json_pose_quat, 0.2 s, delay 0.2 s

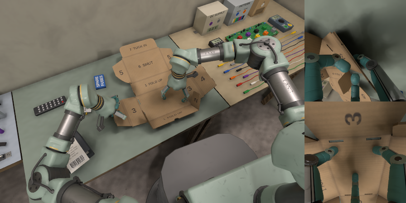R 522 -68 18, -1 0 -100, -87 50 1, 89, tips 0 -52 146, 46 26 147, -46 27 147. L 502 217 36, 3 -45 -89, -6 89 -45, 10, tips 0 1 147, 17 -10 108, -16 -9 108. Base. Camera 94 215 763, 49 -19 -85, -35 -94 1
{"right": {"position": [0.522, -0.068, 0.018], "rotation": [0.004, 0.502, -0.865, -0.004], "gripper": 0.089, "thumb": [0.000, -0.052, 0.146], "index": [0.046, 0.026, 0.147], "middle": [-0.046, 0.027, 0.147]}, "left": {"position": [0.502, 0.217, 0.036], "rotation": [0.009, -0.034, 0.972, -0.232], "gripper": 0.010, "thumb": [0.000, 0.001, 0.147], "index": [0.017, -0.010, 0.108], "middle": [-0.016, -0.009, 0.108]}, "base": [0.000, 0.000, 0.000]}

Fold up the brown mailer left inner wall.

{"right": {"position": [0.522, -0.069, 0.007], "rotation": [0.001, 0.503, -0.864, 0.000], "gripper": 0.094, "index": [0.046, 0.024, 0.148], "middle": [-0.052, 0.031, 0.147]}, "left": {"position": [0.503, 0.187, 0.077], "rotation": [0.004, -0.035, 0.993, -0.109], "thumb": [0.000, -0.001, 0.146], "index": [0.017, -0.009, 0.108]}}
